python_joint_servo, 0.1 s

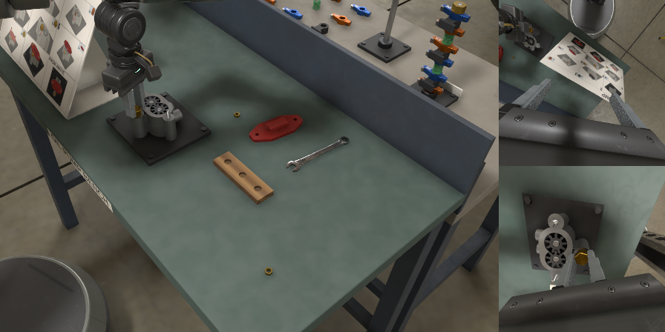R joints 86 45 -116 127 -68 -19 78, 372 -296 87, 0 0 -100, -100 -2 0, 22. L joints 148 -7 -130 98 -34 51 -160, 457 -8 447, 0 0 -100, 0 100 0, 110. Torso joints 851. Base. Camera -260 -934 803, 61 34 -72, 50 -86 2
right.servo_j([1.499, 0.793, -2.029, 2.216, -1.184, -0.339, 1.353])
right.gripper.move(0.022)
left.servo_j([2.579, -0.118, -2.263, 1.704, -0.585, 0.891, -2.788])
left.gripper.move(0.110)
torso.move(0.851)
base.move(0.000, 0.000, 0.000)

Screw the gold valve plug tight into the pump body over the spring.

right.servo_j([1.484, 0.801, -2.013, 2.217, -1.189, -0.351, 1.931])
right.gripper.move(0.012)
left.servo_j([2.577, -0.118, -2.262, 1.706, -0.585, 0.887, -2.786])
torso.move(0.853)
